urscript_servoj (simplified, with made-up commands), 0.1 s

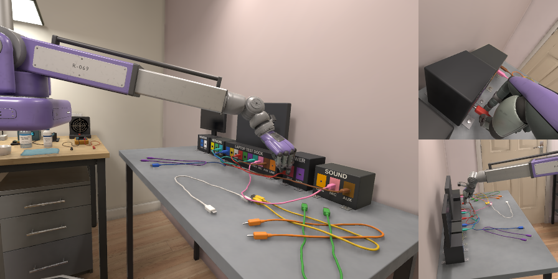R joints 15 80 257 -29 -53 74, 840 -269 55, 20 10 -97, 31 -95 -4, 0, tips 16 40 122, 16 60 122, 7 32 70, -8 28 64, -17 31 56. Torso joints 682. Base. Camera 355 -847 248, 35 93 -14, 94 -34 5
servoj([0.2623, 1.3926, 0.257, -0.4999, -0.9309, 1.2845])
rq_move(255)
set_thumb([0.016, 0.040, 0.122])
set_index([0.016, 0.060, 0.122])
set_middle([0.007, 0.032, 0.070])
set_ring([-0.008, 0.028, 0.064])
set_little([-0.017, 0.031, 0.056])
set_torso([0.682])
set_base([0.000, 0.000, 0.0000])

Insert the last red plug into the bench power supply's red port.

servoj([0.2596, 1.3922, 0.259, -0.5005, -0.9302, 1.2866])
set_thumb([0.020, 0.071, 0.106])
set_index([0.022, 0.029, 0.108])
set_ring([-0.008, 0.028, 0.063])
set_little([-0.016, 0.031, 0.058])
set_base([0.000, 0.000, 0.0001])
